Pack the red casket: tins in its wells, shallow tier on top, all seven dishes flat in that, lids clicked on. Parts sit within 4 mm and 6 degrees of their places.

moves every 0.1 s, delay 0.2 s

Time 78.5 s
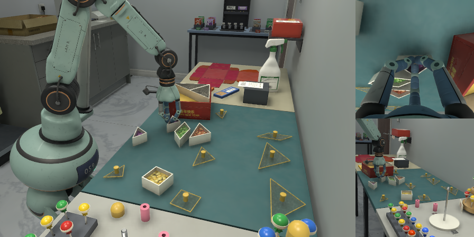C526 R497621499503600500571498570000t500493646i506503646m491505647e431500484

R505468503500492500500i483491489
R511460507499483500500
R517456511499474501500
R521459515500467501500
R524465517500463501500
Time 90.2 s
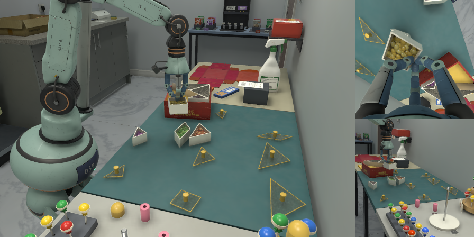C526 R505591491501600494486506599000t500491647i506504646m494504646e423498482

R508500567501480500500
R508501566501480500500
R508502563501481500500
R507503552501484500500
R505506539501489500500
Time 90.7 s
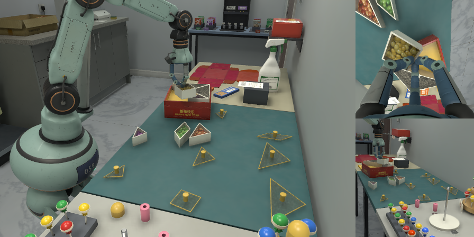C526 R510591526502600495452506587000t500491647i506504646m494504646e433501490

R503508524501493500500
R501509511
R501506503
R500503500
hold
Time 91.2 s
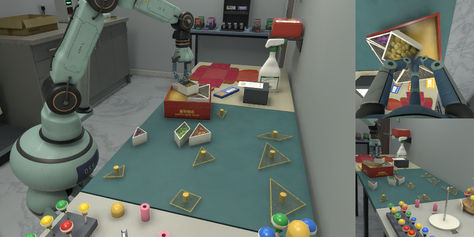C526 R512594541503600496439505579000t500491647i506504646m494504646e440505498

R500500500
hold
R500501501499499500500
R499502501497499499500
R499503501
R499504501498500499500
